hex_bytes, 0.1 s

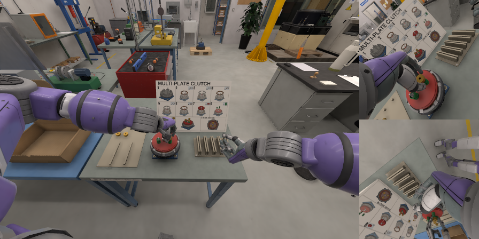R 186 416 292, -38 33 87, -3 93 -36, 14, tips 14 23 124, 24 50 125, 7 52 125, -10 43 56. L -48 452 342, -1 100 -1, -45 -1 -89, 28, tips 15 -25 125, 24 -68 125, 7 -68 125, -10 -40 66. Base. Head 14 45. Camera 1437, 0 70 71, 100 0 0

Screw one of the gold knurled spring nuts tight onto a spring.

800800800800800800DBB8008008008008008008008008008008008007F780B8037EE7F354EB6B800800800800800800800800800800800800800800800800800
